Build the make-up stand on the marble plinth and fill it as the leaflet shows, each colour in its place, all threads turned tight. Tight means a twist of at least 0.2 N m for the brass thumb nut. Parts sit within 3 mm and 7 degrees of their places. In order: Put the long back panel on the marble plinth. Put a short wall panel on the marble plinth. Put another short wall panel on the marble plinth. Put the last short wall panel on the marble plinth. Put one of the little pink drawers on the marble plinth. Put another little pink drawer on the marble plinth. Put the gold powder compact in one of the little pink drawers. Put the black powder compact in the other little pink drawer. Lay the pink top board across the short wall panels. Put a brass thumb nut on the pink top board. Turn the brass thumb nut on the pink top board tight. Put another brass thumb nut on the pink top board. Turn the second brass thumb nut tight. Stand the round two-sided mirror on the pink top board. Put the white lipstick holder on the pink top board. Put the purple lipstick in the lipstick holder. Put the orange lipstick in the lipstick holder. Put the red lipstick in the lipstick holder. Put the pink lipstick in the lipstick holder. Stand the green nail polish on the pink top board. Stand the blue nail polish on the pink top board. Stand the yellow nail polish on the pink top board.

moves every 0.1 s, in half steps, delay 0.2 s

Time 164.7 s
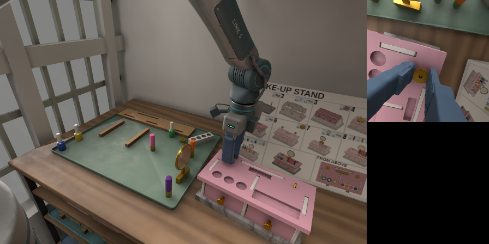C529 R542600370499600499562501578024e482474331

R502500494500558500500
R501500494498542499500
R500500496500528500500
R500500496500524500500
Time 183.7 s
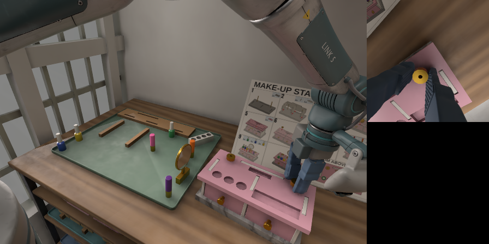C529 R576600340499600499507499400025e499488314

R486500502502614500500
R485500505502624502500
R486500508503624501500
R490500510503624501500
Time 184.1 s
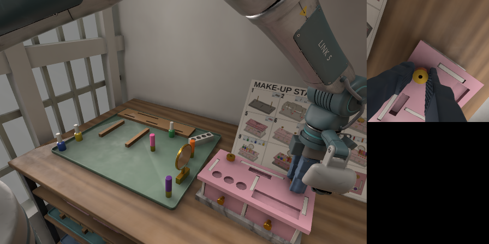C529 R575600340500600499462500408025e498486314

R492500512503624500500
R495500513503624499500
R498500514503626499500
R501500514502626498500
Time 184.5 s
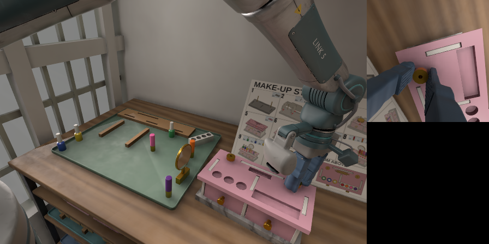C529 R573600342500600499405500470025e497485315

R504500512502624498500
R506500511502624499500
R508500509502624499500
R510500507501624499500
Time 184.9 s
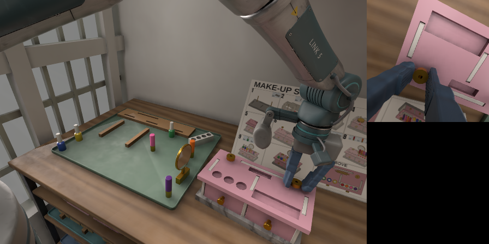C529 R573600345500600499411500546025e497486317

R512500503501624498500
R513500500501626498500
R512500497500626498500
R512500495500624498500
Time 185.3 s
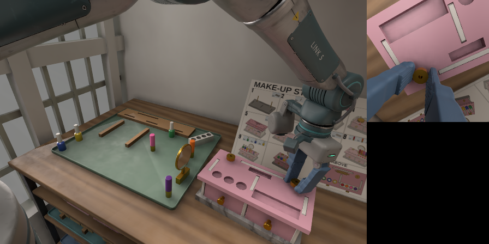C529 R576600346499600500489500599025e498489317

R510500492499624498500
R507500489499624498500
R505500487499624499500
R502500487498624499500
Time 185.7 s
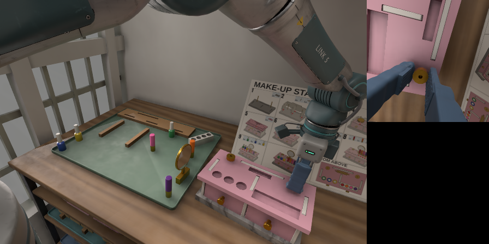C529 R578600346499600500570501572025e500491317

R499500485500624500500
R496500485500626500500
R493500486500626500500
R490500488498624501500
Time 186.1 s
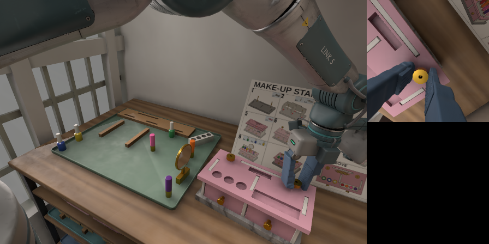C529 R579600343500600500600500493025e500491315

R491500492498594501500
R493500495500548500500
hold
hold
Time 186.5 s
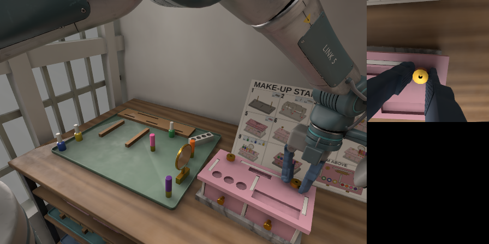C529 R578600341500600500563500422025e500489314

R498500499500498500510
R498500499500498500507
hold
hold
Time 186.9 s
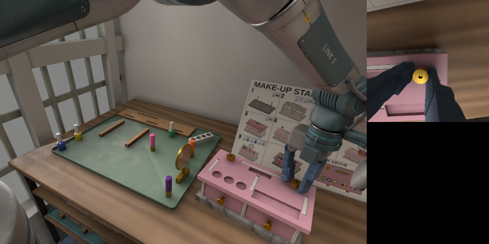C529 R578600341500600500558500419026e499489314

hold
R499498502500470500500
R505498504500422500500
R508498509500388500500
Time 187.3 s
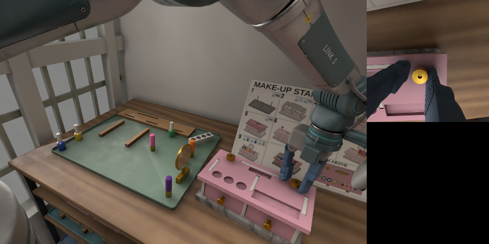C529 R578600341500600500559500419032e500489314

R505500512500376500500
R501498515499376498500
R498500515499376498500
R495500514500376500500
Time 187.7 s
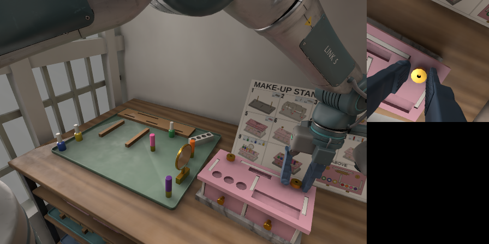C529 R580600342499600500596500473032e500491315

R490502512500374500500
R487500512500374500500
R485498511500374500500
R484500506500376500500
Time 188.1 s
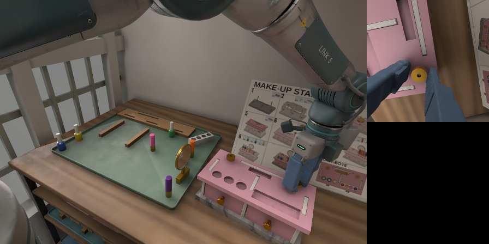C529 R579600345500600499582501557032e500492317

R483500503500376500500
R481500499500376500500
R482498495500376500500
R483500491500376500500
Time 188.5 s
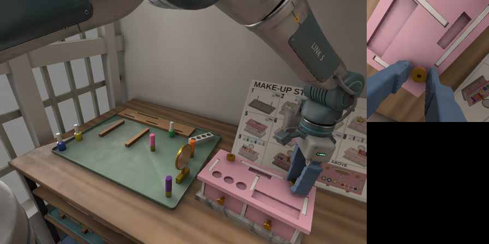C529 R577600347500600499508500600032e498490317

R485500490500376500500
R487500487500374500500
R490500484500374500500
R492500484498376501500
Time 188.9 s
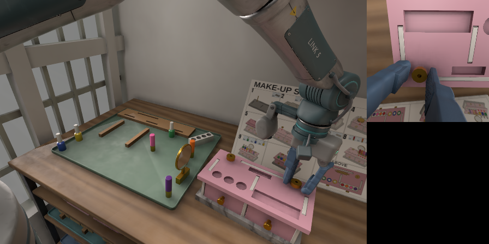C529 R574600346500600500429500570032e497486317

R497500484497376499500
R500500486498376498500
R504500484500376500500
R505500487500374500500
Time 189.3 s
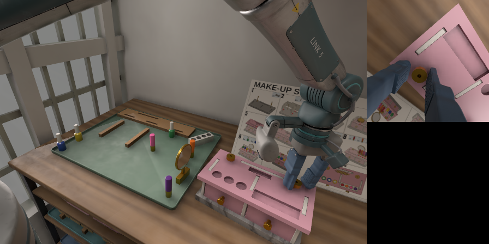C529 R573600343500600500401500489032e497484315

R507500488500374500500
R510500493499376499500
R513502499499376498487
R509502501499406498500
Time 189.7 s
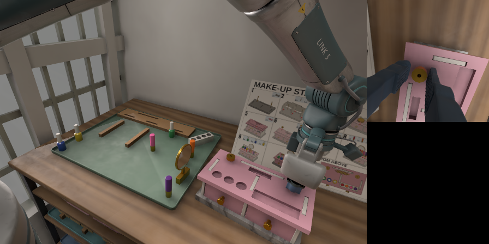C529 R574600340499600500445500416032e498485314

R504500499500452500500
hold
hold
R494500500500532498493
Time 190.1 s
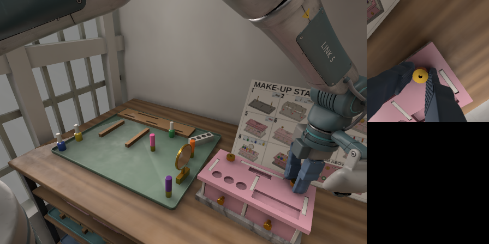C529 R576600340499600500506500400025e499487314

R490500501500580498504
R486500502502614500500
R487500504502624502500
R488500507503624501500
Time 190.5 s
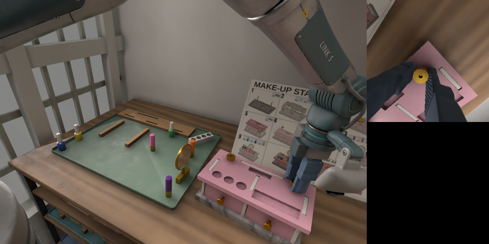C529 R576600340500600499483499402024e498486314

R490500510502624499500
R492500512503624500500
R495500513503626499500
R498500514502626501500
